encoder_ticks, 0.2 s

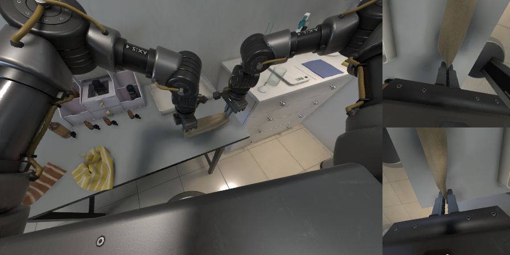R joints 111 37 -120 118 -65 3 64, 488 -261 95, 9 2 -100, 97 24 9, 8. L joints 108 -10 -109 100 -68 9 124, 436 -49 95, 9 2 -100, -97 -24 -9, 4. Torso joints 627. Base. Head -11 55. Camera 121 -13 562, 56 -11 -82, -19 -98 0
3314,2470,684,3389,1305,2077,2773,8,3280,1931,802,3189,1279,2156,3456,4,627,0,0,2048,1925,2678

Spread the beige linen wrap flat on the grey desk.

3326,2476,695,3399,1309,2050,2780,8,3301,1928,802,3198,1266,2137,3465,3,627,0,0,2048,1925,2678
